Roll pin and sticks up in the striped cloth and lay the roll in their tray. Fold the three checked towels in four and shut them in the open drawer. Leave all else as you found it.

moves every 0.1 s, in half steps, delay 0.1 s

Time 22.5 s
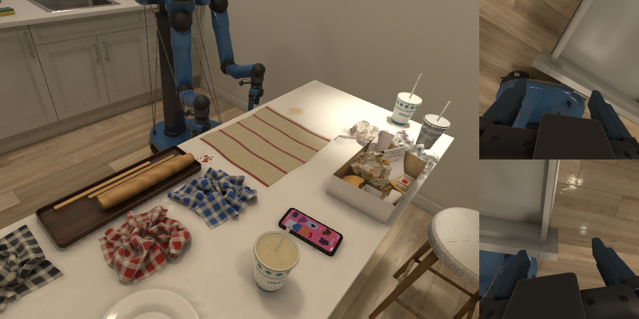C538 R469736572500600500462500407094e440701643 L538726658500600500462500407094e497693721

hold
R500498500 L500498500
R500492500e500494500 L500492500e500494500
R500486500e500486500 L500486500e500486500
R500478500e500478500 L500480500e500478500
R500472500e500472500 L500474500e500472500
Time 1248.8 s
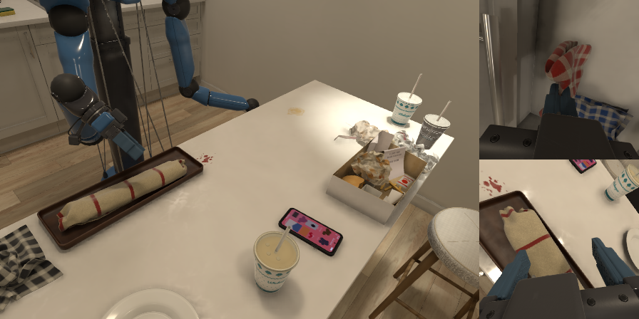C538 R444632413574563477521446419094e384658472 L544745581526594476432535564004e451672597

L481526519
L481526519502500502500
L479528519504500504500
L477530519
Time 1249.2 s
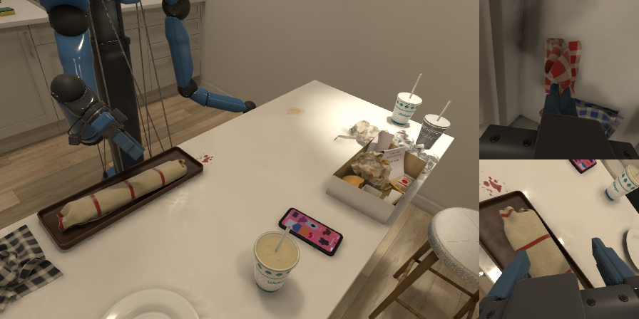C538 R444632413574563477521446419094e384658472 L540751585523595477431533565004e450672597

L477530521502500502500
L477530521502500502500
L479528521504500502500
L477528521504500504500
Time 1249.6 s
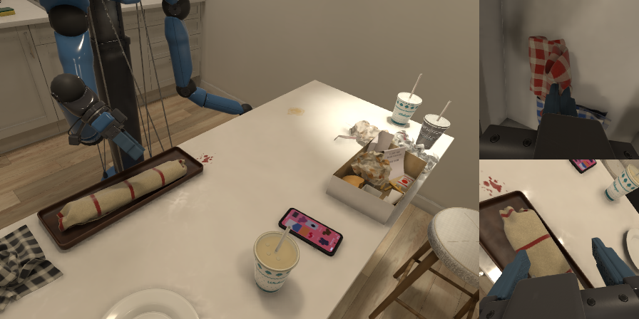C538 R444632413574563477521446419094e384658472 L535758589522595479431530566004e448673597

L477528523
L477530523502498502500
L475530521502498502500
L475530521504500502500
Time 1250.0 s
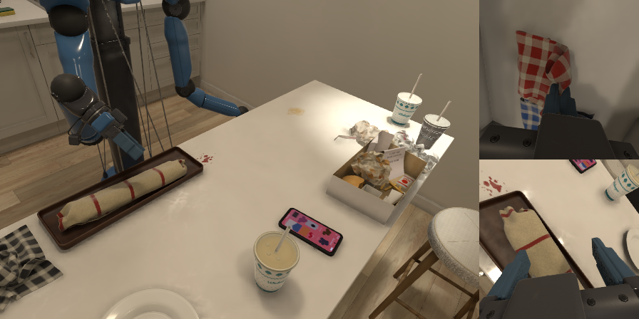C538 R444632413574563477521446419094e384658472 L530764594520596481430528566004e447673598

L477528523504500504500
L479526521
L481522519
L481520515
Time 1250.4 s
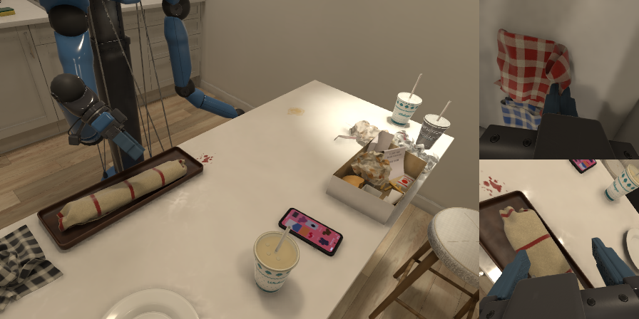C538 R444632413574563477521446419094e384659472 L525770599518597482430525566004e446673598

L485516513
L489512511
L494506506
L496502504
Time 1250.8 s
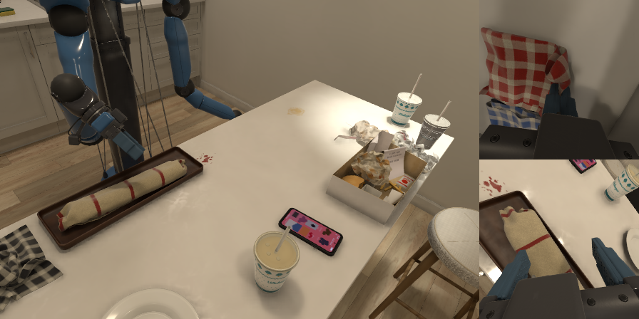C538 R444632413574563477521446419094e384658472 L522774601518597482430525566004e446673598

hold
L500500500
hold
hold
hold
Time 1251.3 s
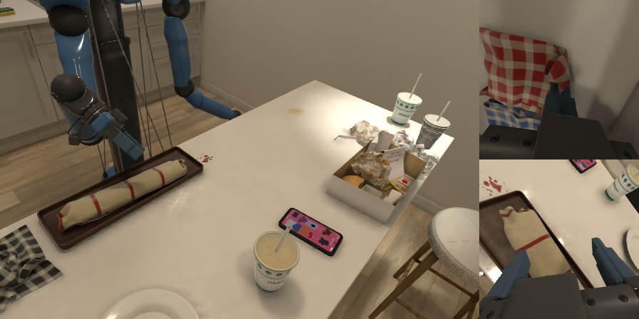C538 R444632413574563477521446419094e384659472 L522774602518597482430525566004e446673598

L498500502502500502514
L494500504504500504522
L492500506506500508500
L490500509511500511534
L491498511513500513500
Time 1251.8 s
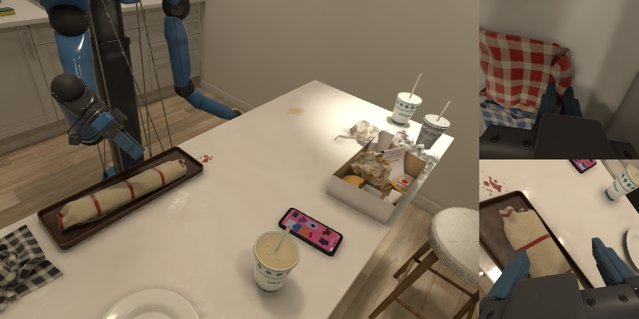C538 R444632413574563477521446419094e384659472 L521774603515598485429521567020e446673598

L489498511513500513513
L489498511513500513500
L489496511513500513500
L489494513513500513500
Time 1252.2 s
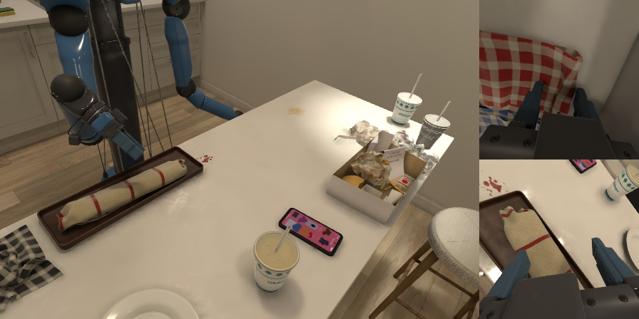C538 R444632413574563477521446419094e384659472 L518774605504600496427506568048e449673598

L489494511513502513500
L489492511513500515500
L489490511513500513500
L489490511511500511500
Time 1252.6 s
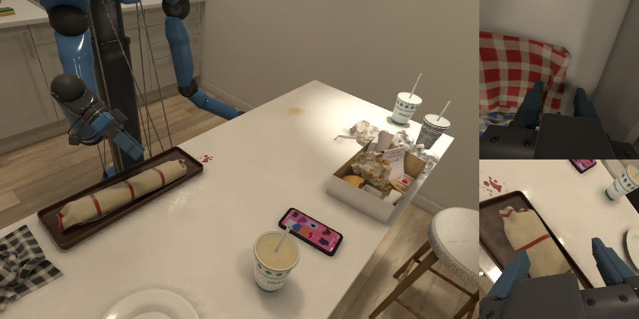C538 R444632413574563477521446419094e384659472 L516772608494600506428491568048e451672598

L489488513509500512500
L489486511506500508500
L490482509504500504500
L494472504500500500500
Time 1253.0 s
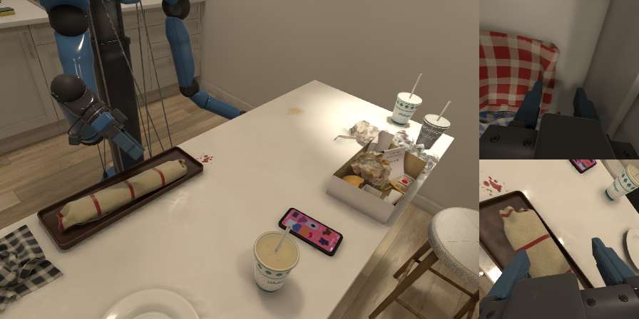C538 R444632413574563477521446419094e384659472 L513769610487598512428483568048e451672598

L504460498494500494504
L513448487489500489500
L523438479487500485516
L532438468483500483500
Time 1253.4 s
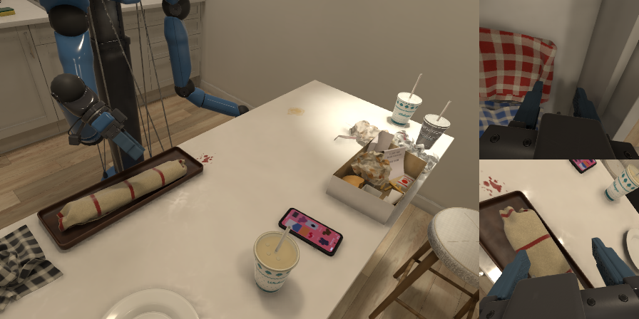C538 R444632413574563477521446419094e384659472 L515759609493600507428490568048e444673597

L542442460481500483530
L548450455483500483500
L548456455485500487515
L538466456489500491500
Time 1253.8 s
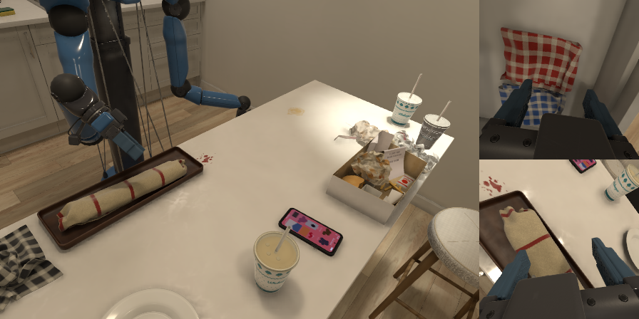C538 R444632413574563477521446419094e384659472 L524747600506600494428508568085e443673597

L526476461494500492500
L513486477496500494500
L506496492
L500500500
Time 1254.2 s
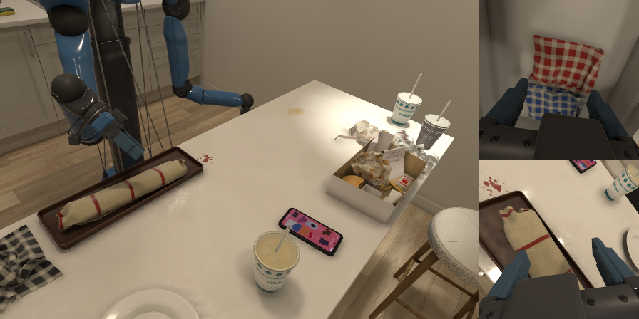C538 R444632413574563477521446419094e384659472 L529743593511599490428515568090e444673597

hold
hold
R498494500 L500496500
R498486500e500486500 L500486500e502486500
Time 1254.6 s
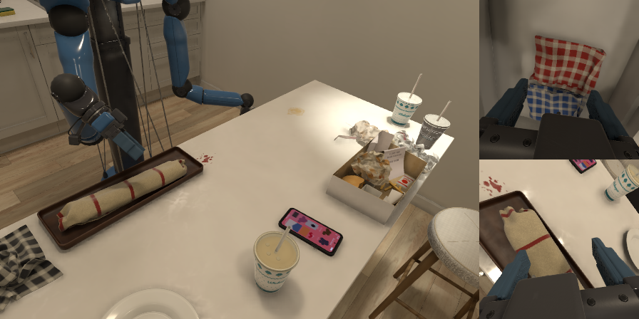C538 R444632413574563477521446419094e384658472 L529742593511599490428515568090e444673597

R500476500e498474502 L500476500e502472500
R500468500e498466504 L500468500e502464500
R500460502e500462500 L498460500e500462500
R500452500e502456496 L498452500e500460500
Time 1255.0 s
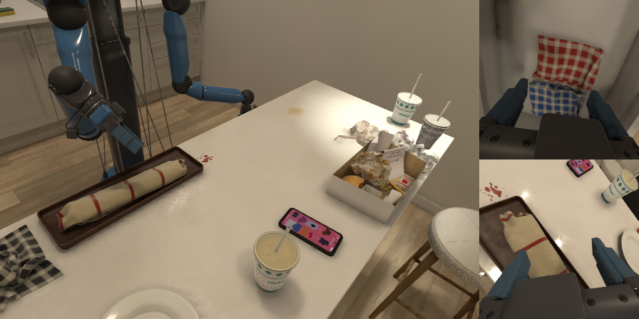C538 R444626413574563477521446419094e384653472 L529737593511599490428515568090e444668597

R500446500e504454492 L500448500e500458500
R500454500e502456496 L500452500e502460500
R500458500e500460500 L500458500e502460500
R500460500e500460500 L500462500e502460500
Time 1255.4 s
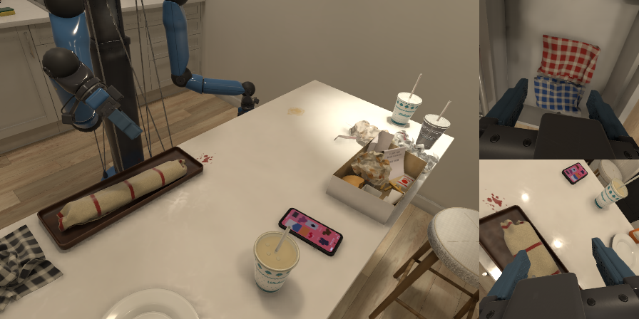C538 R444614413574563477521446419094e384641471 L529725593511599490428515568090e443657597

R500458500e500460500 L500460500e502460500
R500460500e500460502 L500460500e502460500
R500458500e500460500 L500460500e502460500
R498460500e500460500 L500460502e502460500
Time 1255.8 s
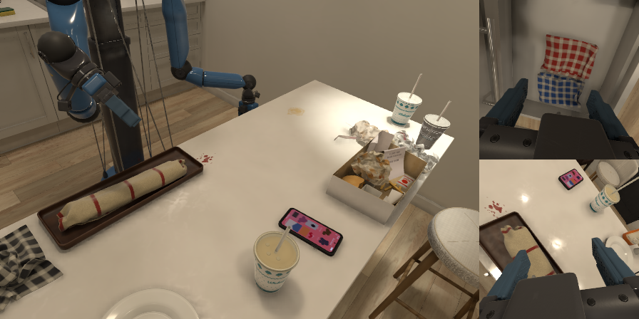C538 R444605413574563477521446419094e384632471 L529716593511599490428515568090e443648597

R498460500e500460500 L500458502e500460500
R500460500e500460502 L500460500e502460500
R500458500e500460500 L498460500e500460500
R500460500e500460502 L500460500e502460500
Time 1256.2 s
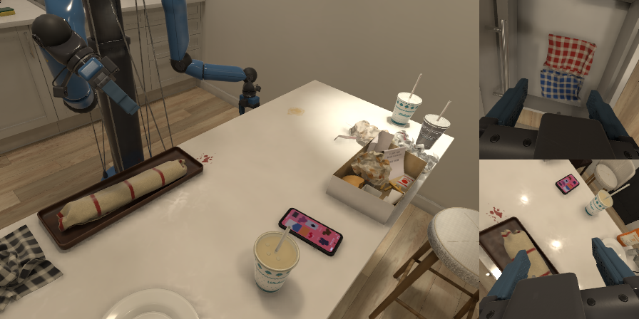C538 R444596413574563477521446419094e384623471 L529707593511599490428515568090e443639597

R500460500e500460502 L500460500e502460500
R500460500e500460502 L500460500e502460500
R500458500e500458500 L500458500e500460500
R500460500e500460500 L500460500e500460500
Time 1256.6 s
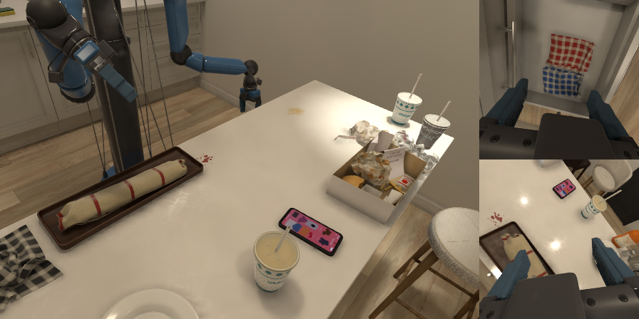C538 R444587413574563477521446419094e384614471 L529698593511599490428515568090e443630597

R500460502e500460500 L498460500e500460500
R500458502e500460500 L498460500e500460500
R500460500e500460500 L500460500e502460500
R498460500e498460502 L500460500e502460500
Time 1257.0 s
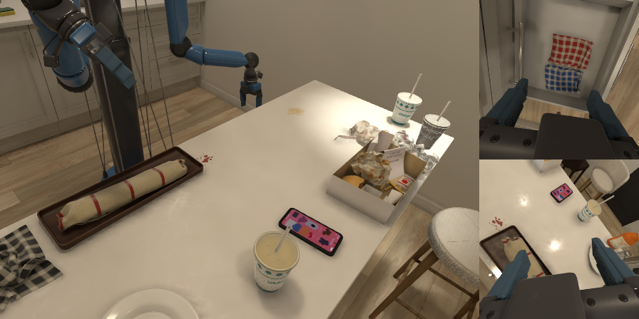C538 R444578413574563477521446419094e384606471 L529689593511599490428515568090e443621597

R498466500e498462504 L500464500e502458500
R500472500e496466508 L500472500e504460500
R500482500e498478506 L500482500e504474500
hold
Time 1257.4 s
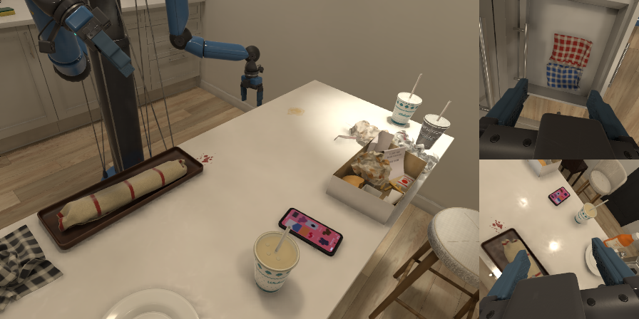C538 R444572413574563477521446419094e383599472 L529683593511599490428515568090e444613597

hold
hold
hold
hold
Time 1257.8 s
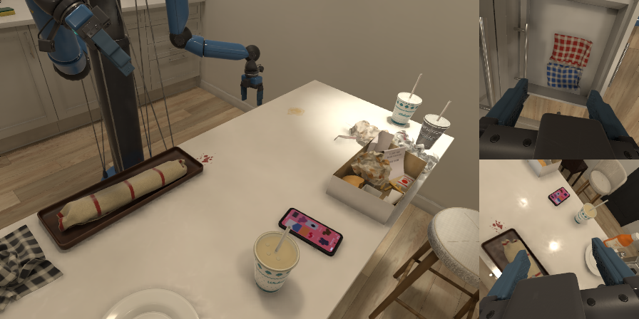C538 R444572413574563477521446419094e383599472 L529683593511599490428515568090e444613597

R500502504500502502500 L500478500500498500497
R502508508502504504500 L502454496500496498500
R505516514504506504500 L503430490498496496507
R507520516506510506500 L501416486498496496500
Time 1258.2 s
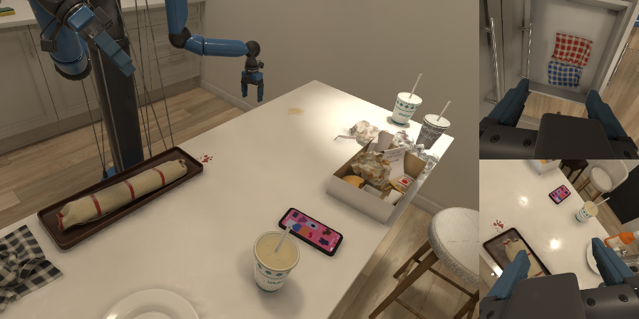C538 R445574415572565476520447417094e384599474 L529674592513599489427516566087e442613597

R507522518506510506500 L501412480498494496500
R507524520508510506500 L499414476498494494500
R509524520508510506500 L496420472498494494500
R509524520506512508500 L496424468498494496493
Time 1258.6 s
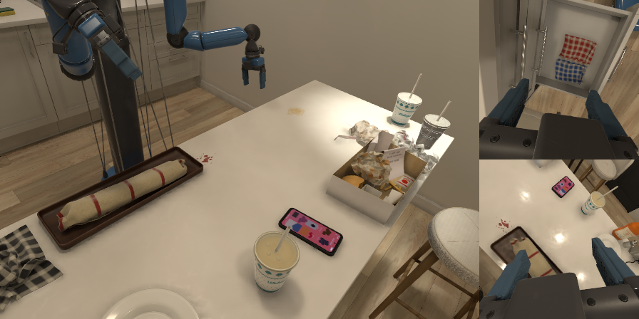C538 R446580419567569474515453413094e386602478 L529655587517598489425521563087e440613597

R509526522508514508500 L496430464496494496500
R509528524512518507500 L494434460494494496500
R511530525516522505500 L489434451492496496500
R512530527516524505500 L485434441490496497500
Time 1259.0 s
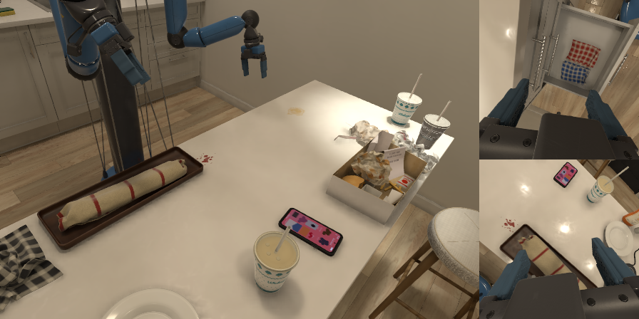C538 R448585423560575472507460409094e387603482 L528642579521597487423524559081e441613597

R512530527516524507500 L480438433488496497500
R514532529516524507500 L478442427488498497500
R514532529516524505500 L476448423490498497500
R514532529518524505500 L474454421490496497492
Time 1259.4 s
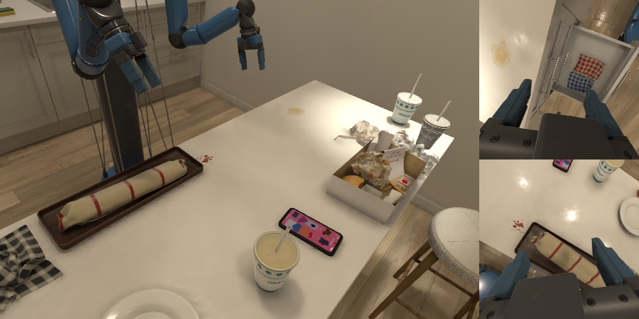C538 R452593430551581471488473404094e389605489 L522627562525595479422532554080e443613596

R512532527518524507500 L472464419488496497500
R509530526516524507500 L470474422490496497500
R507528522514528505500 L470482424494496498500
R507526520514530503500 L470488424496496502500
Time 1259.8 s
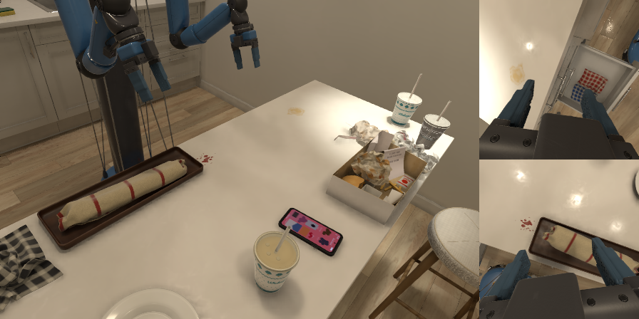C538 R454600435541587473470485406094e391606492 L516621545528593474421537549072e444613594

R507526520514530503500 L468490424498494504500
R507526520514530503500 L464492422498494504500
R505526518512532503500 L464494420498496502500
R505524516512530503500 L464496422498496502500
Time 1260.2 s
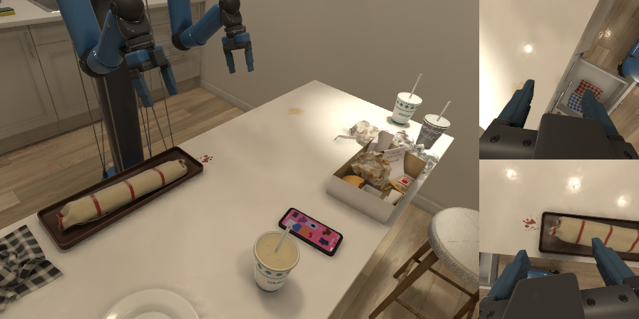C538 R455606440532591473448493415094e392606495 L508619528527593475418536545072e448612588

R503518514510524503500 L469496438498496502500
R501512510508518502500 L476498455
L487498477
R500502502
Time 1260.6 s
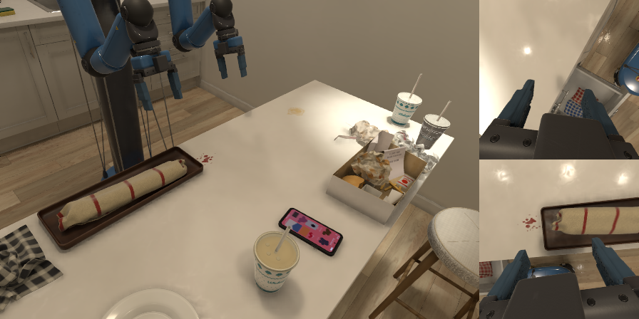C538 R456609442527593474437497422094e393606496 L503619517527593475417535543072e450611584

R500500502500500500500 L500498500
hold
L500500500
B500496500
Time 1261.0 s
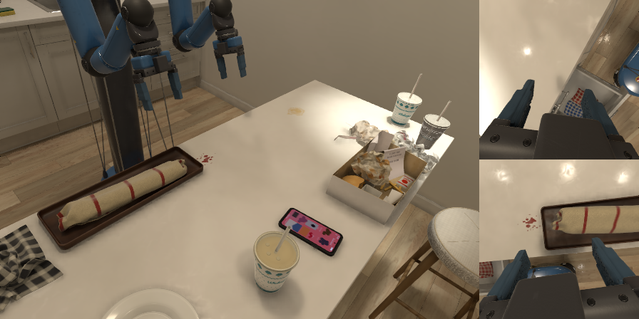C538 R456609442527593474437497422094e393606496 L503619517527593475417535543072e450611584

B501490500
L498498498500498500500 B502483500
B502477500
L496498494500500500500 B502470501
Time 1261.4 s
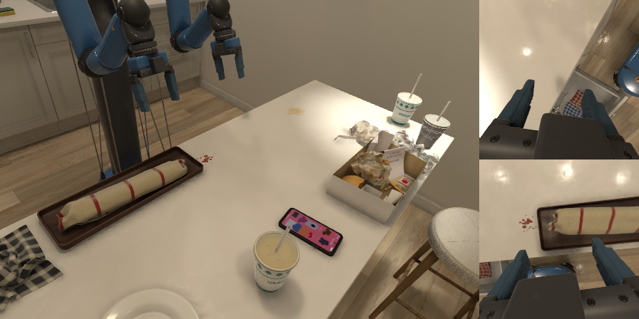C538 R452609437527593474437497422094e389606491 L500619512526593475417535543072e445611578

B503463501
B504458500
B504453500
B505449501
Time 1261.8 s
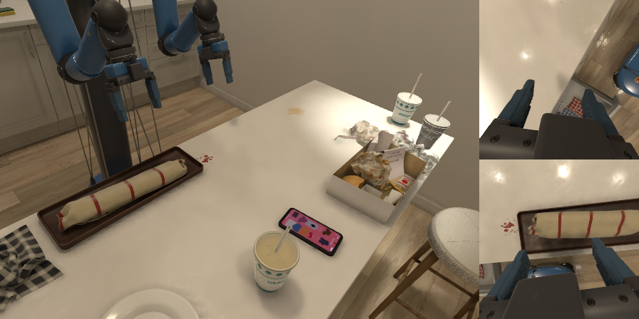C538 R441609422527593474437497422094e377606476 L488619498526593474417535543072e434611564

B505445501
B505442501
L498500498 B505439501
B506437501
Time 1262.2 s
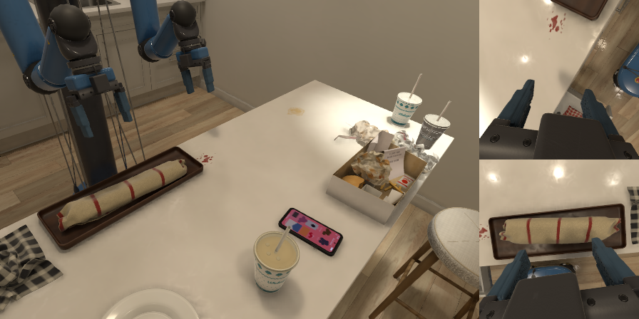C538 R425609402527593474438497422094e362606456 L472619478526593475417535542072e418611544

B506437501
B506436501
B506437500
B505439500
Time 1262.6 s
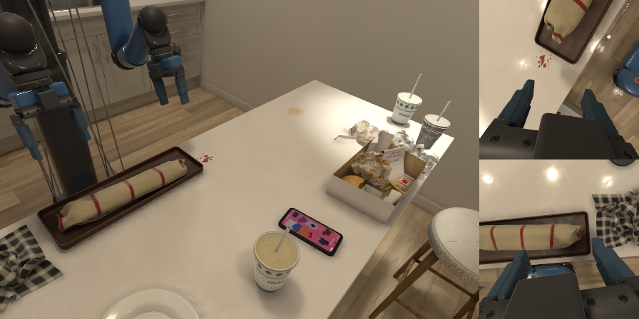C538 R408609380527593475438497422094e345606433 L455619455527593475417535542072e401611522

B505441501
B505443501
B505447501
B504451501
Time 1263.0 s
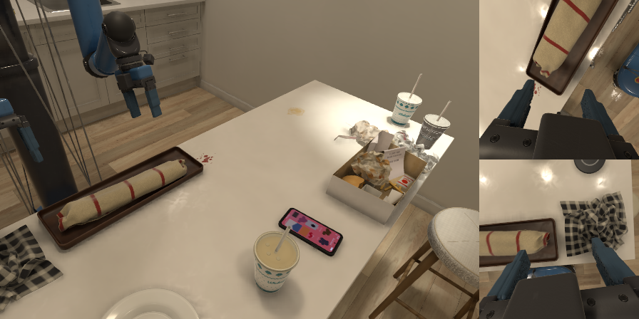C538 R393609360528593475438497422094e330606414 L440619436527593475416535542072e386611502

B504456500
B504462500
B503468501
B502474501
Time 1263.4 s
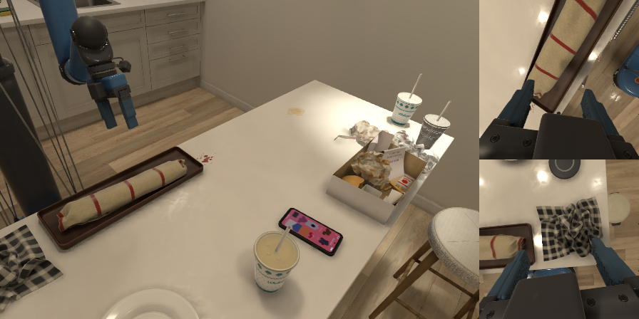C538 R383609347528593475438497422094e321606402 L430619423527593475416535542072e377611491

B502481500
B501488500
B500494500
hold
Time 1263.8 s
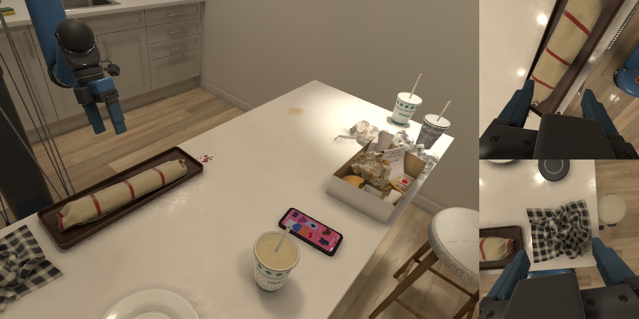C538 R379609341528593475438497421094e315606395 L425619417527593475416535542072e371611483

hold
hold
hold
hold
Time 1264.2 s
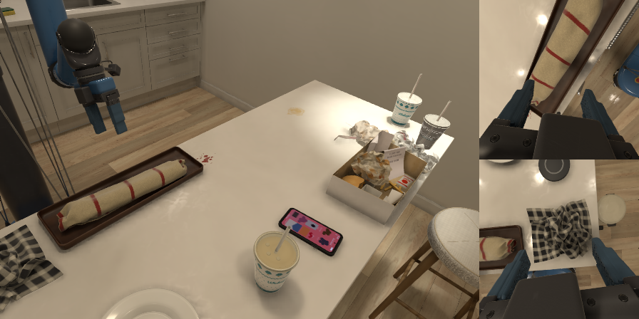C538 R379609342528593475438497421094e316606395 L426619418527593475416535542072e371611483

hold
B503497499
B510490498
B519482498
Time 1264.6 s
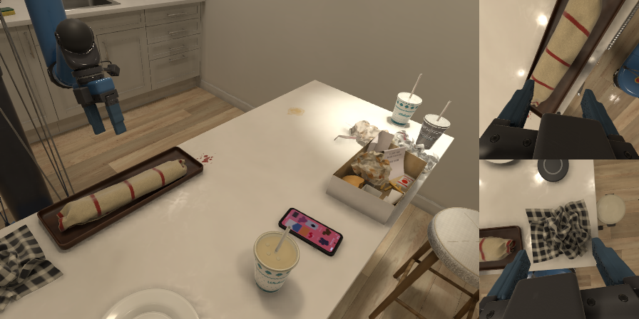C538 R379608340528593474438497422094e315606392 L426618416527593474416536542072e371612481

B525476497
B528472495
B528472495
B525475496
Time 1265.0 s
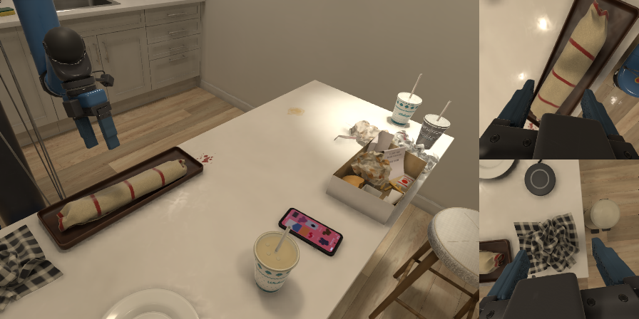C538 R378610321527593475437497422094e315606376 L426619396526593475417535543072e372612463

B520480497
B512488498
hold
hold
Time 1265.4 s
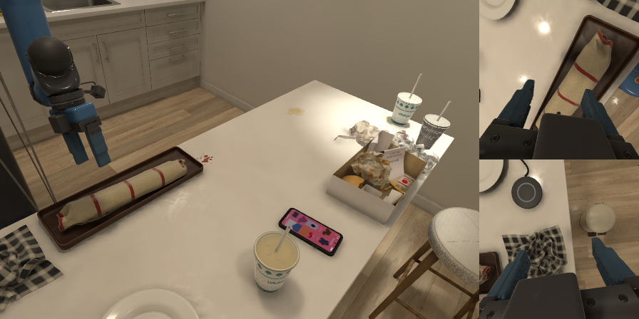C538 R377610312527593475436497423094e315606367 L426619387526593475417535544072e373611455

hold
hold
hold
hold
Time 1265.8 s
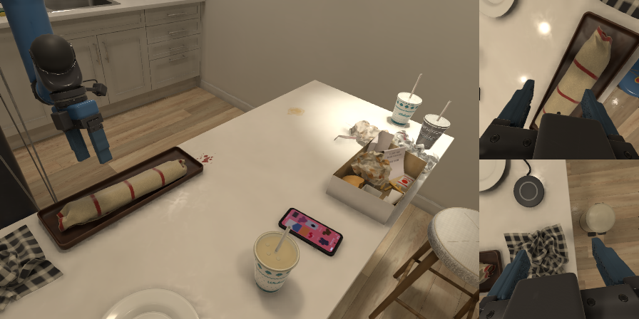C538 R377609314527593474436497423094e315606368 L426619388526593474417535544072e373611455

hold
hold
hold
R500502504498492502495 L498502496500502500462
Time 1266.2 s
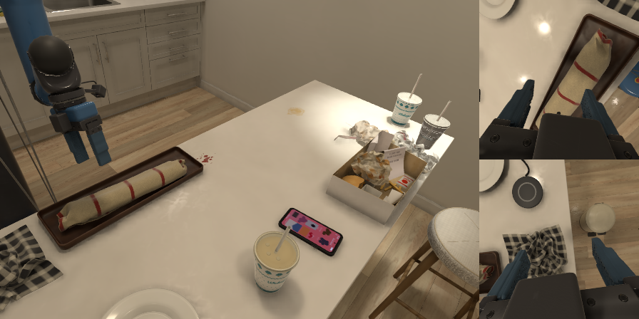C538 R377609313527593474436497423094e315606368 L426619388526593474417535544072e373611455

R500508500498484504500 L495504486502502502500
R500514496498476506500 L491506474504504502500
R500518496496470508495 L490510468504506502500
R500520498496466508500 L488512469504506504500
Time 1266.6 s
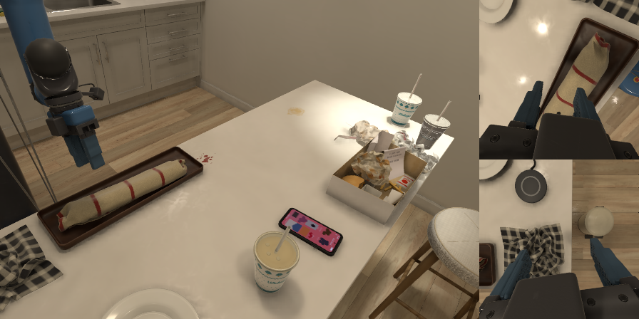C538 R378612313527594477451493413084e314606368 L424620383524594476418533547034e374611452

R500518500496466508495 L488510471502506504500
R500516502494468508500 L488508471502506502500
R500516502494466508495 L488508471504506502500
R500518500496466508500 L488510469504506504500
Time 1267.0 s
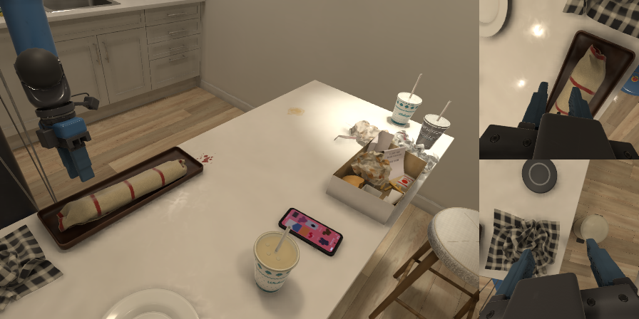C538 R378615313527594480472488405074e314607368 L422622377521595477420531551034e375610449

R500518498496466508495 L488512469504508504500
R500518498496466508500 L490510466504508502500
R500518500496468508495 L488510469502506502500
R500518500494468508500 L488510471502506504500
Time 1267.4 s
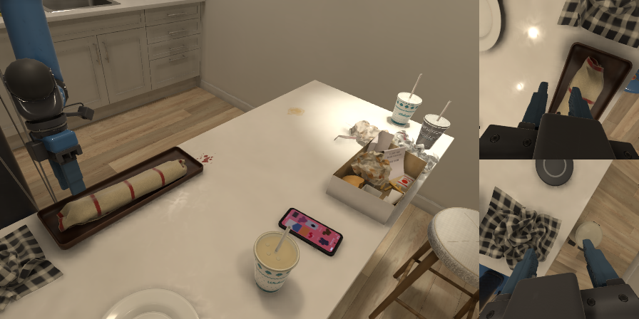C538 R378620312525596485502484401064e313607367 L419625369518596479422527557034e376608443

R498518500494466508495 L488510471504506504500
R498518500496466508500 L488508469504506504500
R500518500496466508495 L488508469504506502500
R500518498494466508500 L490510468504506502500
